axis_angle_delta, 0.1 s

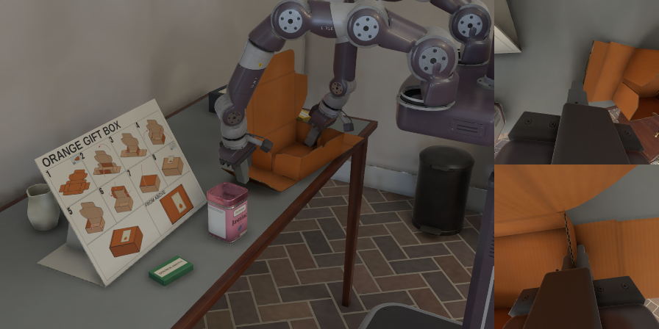R 469 -114 800, 43 -4 -90, -9 -100 0, 6. L 490 278 834, 2 -30 -95, -14 -94 30, 0. Base. Camera -266 1573 1579, 45 -78 -43, -87 -50 0

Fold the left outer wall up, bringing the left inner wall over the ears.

right position: -0.1 0.0 -0.9; rotation: 0.83 0.34 0.43 0.3; gripper: 0.0
left position: -0.4 -2.7 0.6; rotation: -0.98 0.17 -0.04 9.6
base: 0.0 0.0 0.0
